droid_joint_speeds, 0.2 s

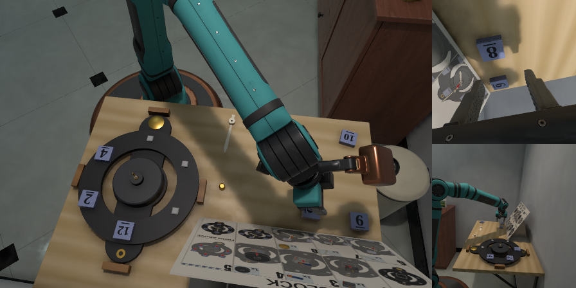R joints 80 5 103 26 55 -62, 258 -681 78, 41 -25 -88, 52 86 0, 58. Base. Camera -25 -801 741, 16 44 -88, 92 -40 -3

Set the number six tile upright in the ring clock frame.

[-0.18, 0.29, -0.31, -0.09, -0.07, 0.20, 0.47, 0.000, 0.000, 0.00]
